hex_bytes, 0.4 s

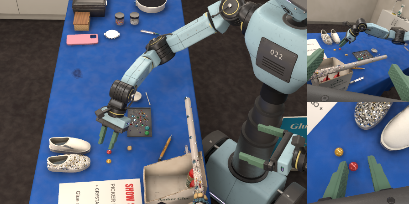R -119 1197 941, -26 87 -42, -86 -1 51, 34. L 321 904 729, -79 24 56, 56 -5 82, 110. Camera 2000, 3 72 69, 100 -4 0

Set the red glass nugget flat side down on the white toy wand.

7BF7778BA800800800B0C800800800800800800000
